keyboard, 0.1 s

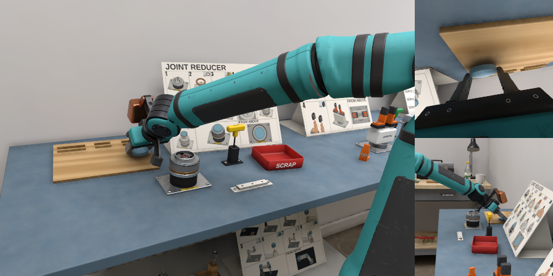R -174 375 824, -43 67 61, -82 0 -58, 57. Camera 1258, 3 37 93, 100 -8 0

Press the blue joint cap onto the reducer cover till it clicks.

> d1 r16 s1 x10
